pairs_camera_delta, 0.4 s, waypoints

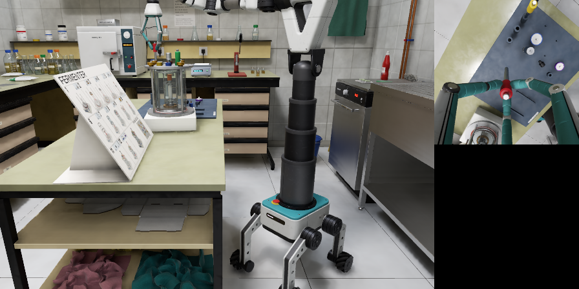R -308 -482 1617, 0 95 30, 100 -2 8, 14, tips 0 -14 198, 11 7 198, -11 7 198. Base. Camera 1157, 0 -95 -30

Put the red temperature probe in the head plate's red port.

position x=+51 y=-15 z=-160 rotation rx=-0.6 ry=-5.5 rz=-2.3 grip=-14 thumb thumb_x=+0 thumb_y=+17 thumb_z=-6 index index_x=-21 index_y=-14 index_z=-10 middle middle_x=+21 middle_y=-15 middle_z=-10 | base forward=+0 left=+0 turn_left=+0.0
